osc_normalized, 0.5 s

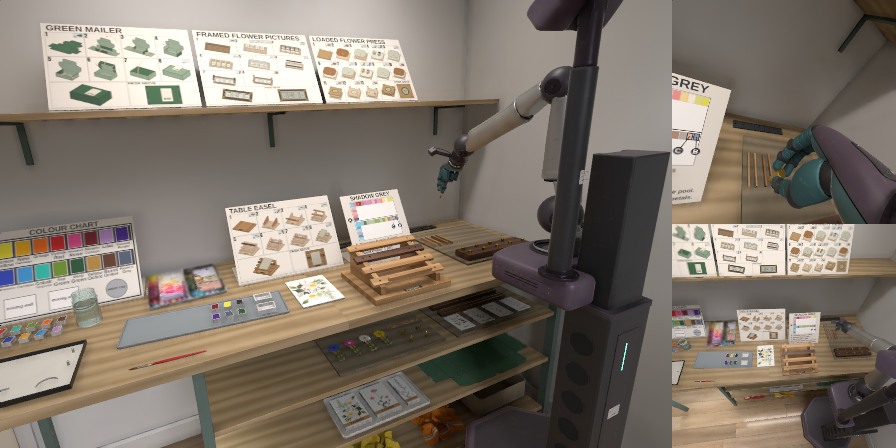R 544 25 288, 23 4 -97, 86 -48 18, 5, tips 15 36 124, 24 56 125, 6 57 125, -10 43 56, -22 42 51. Base. Camera -626 992 580, 88 -38 -27, -40 -91 -4

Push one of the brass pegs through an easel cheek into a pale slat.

[-0.188, 0.662, -0.196, 0.009, -0.101, -0.229, 1.00, 0.000, 0.000, 0.000, 0.000, 0.000, 0.000, 0.000, 0.000, 0.000, 0.000, 0.000, 0.000, 0.000, 0.000, 0.000, 0.000, 0.000, 0.000]
